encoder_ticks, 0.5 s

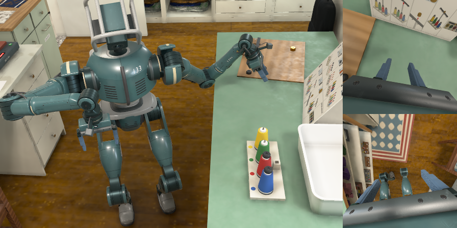R joints 111 41 -89 111 -70 98 -108, 392 -140 210, 0 0 -100, 0 -100 0, 110. L joints 148 146 -82 116 -136 112 5, 62 679 125, 23 45 -86, 89 -45 0, 46. Torso joints 308. Base. Camera 1462 -51 1168, -76 14 -63, 23 97 -7
3308,2511,1034,3311,1251,3158,818,110,3733,3712,1114,3364,505,3326,2108,46,308,0,0,2048

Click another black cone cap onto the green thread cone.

3308,2510,1034,3311,1251,3159,818,110,3718,3709,1259,3196,482,3294,1878,45,308,0,0,2048
